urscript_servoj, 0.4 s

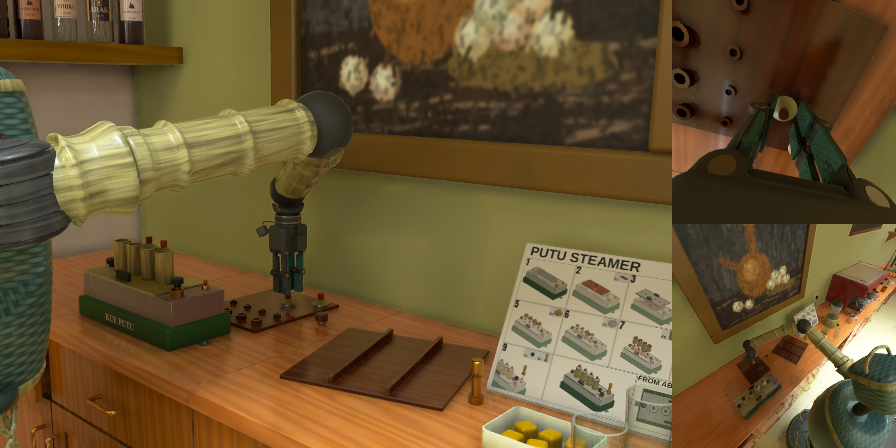R joints 100 9 61 74 -71 -67 -32, 842 98 59, -1 0 -100, 100 2 -1, 28. Torso joints 727. Base. Camera -324 -1175 536, 71 68 -19, 69 -72 1
servoj([1.7423, 0.1519, 1.0687, 1.2915, -1.2473, -1.1722, -0.5624])
rq_move(192)
set_torso([0.727])
set_base([0.000, 0.000, 0.0000])

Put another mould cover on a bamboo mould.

servoj([1.7213, 0.1504, 1.0690, 1.2844, -1.2642, -1.1630, -0.5611])
set_base([0.000, 0.000, -0.0004])
